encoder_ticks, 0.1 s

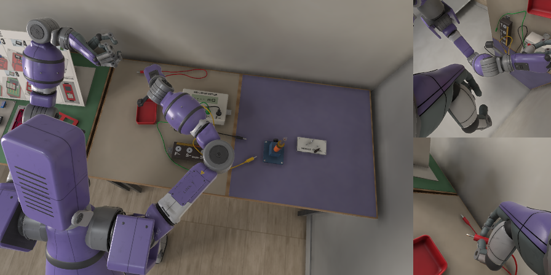R joints 131 42 -92 96 65 -49 32, 662 -91 91, 24 3 -97, 83 51 22, 1, tips 18 34 106, 19 55 108, 7 45 63, -10 43 56. L joints 117 8 -17 60 104 -92 -147, 627 -33 351, 48 -88 0, 84 46 29, 10, tips 18 -29 107, 18 -65 108, 7 -43 74, -10 -40 66. Torso joints 262. Base. Camera 121 -371 1068, 33 4 -94, 14 -99 1
3543,2527,1006,3144,2787,1494,2411,1,18,34,106,19,55,108,7,45,63,-10,43,56,3374,2141,1855,2733,3233,1003,379,10,18,-29,107,18,-65,108,7,-43,74,-10,-40,66,262,0,0,2048

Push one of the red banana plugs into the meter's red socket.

3572,2568,988,3207,2746,1490,2365,0,19,42,102,21,47,104,7,45,63,-10,43,56,3380,2140,1855,2732,3233,1003,382,10,18,-28,107,17,-65,108,7,-43,74,-10,-40,66,259,0,0,2048
